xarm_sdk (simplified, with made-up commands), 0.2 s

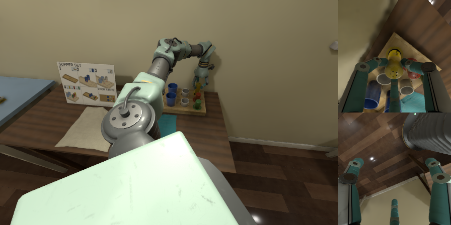R 392 -223 278, 0 0 -100, 0 100 0, 142, tips 0 -82 147, 71 41 147, -71 41 147. L 521 587 108, 0 0 -100, 56 -83 0, 31, tips 0 23 146, 21 -13 146, -19 -12 146. Base. Head 65 50. Camera 58 72 603, 27 59 -77, 91 -42 0
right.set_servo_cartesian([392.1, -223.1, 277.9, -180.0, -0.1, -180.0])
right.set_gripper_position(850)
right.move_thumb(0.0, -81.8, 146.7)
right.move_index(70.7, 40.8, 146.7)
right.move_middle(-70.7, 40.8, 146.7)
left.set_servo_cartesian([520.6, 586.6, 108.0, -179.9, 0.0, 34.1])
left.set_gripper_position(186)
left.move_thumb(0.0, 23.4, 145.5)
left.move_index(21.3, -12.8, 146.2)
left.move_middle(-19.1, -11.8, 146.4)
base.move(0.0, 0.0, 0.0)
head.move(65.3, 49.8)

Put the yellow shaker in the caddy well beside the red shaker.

right.set_servo_cartesian([392.1, -223.2, 277.9, -180.0, 0.0, -180.0])
right.move_index(70.7, 40.8, 146.8)
left.set_servo_cartesian([520.3, 586.5, 101.0, -179.9, 0.0, 34.1])
left.set_gripper_position(98)
left.move_thumb(0.0, 4.9, 136.5)
left.move_index(-5.9, 1.1, 130.2)
left.move_middle(7.7, 1.5, 130.5)
base.move(0.1, 0.0, 0.0)
